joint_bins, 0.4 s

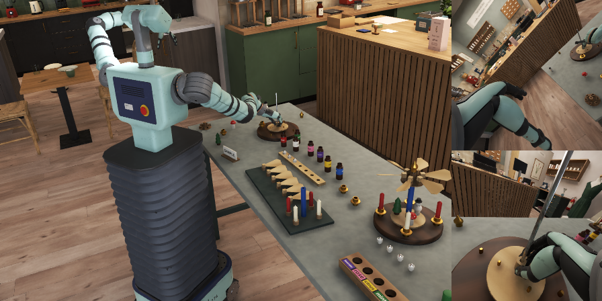R joints 51 15 -41 53 26 -101 163, 629 -217 53, 46 1 -89, 11 -99 5, 10, tips 12 25 105, 19 48 105, 3 46 105. L joints -31 136 34 81 160 -61 -5, 502 379 453, 0 0 -100, -91 42 0, 81, tips 13 10 103, 18 -89 104, 3 -90 105. Torso joints 317. Base. Camera -1059 -1270 928, 68 58 -45, 60 -79 -10

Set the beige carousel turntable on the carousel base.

132 120 132 114 125 123 140 0 129 131 126 128 126 127 129 127 128 128 128 128 128 128 128 128 255 128 128 128 128 128 128 128 128 128 128 128 128 128
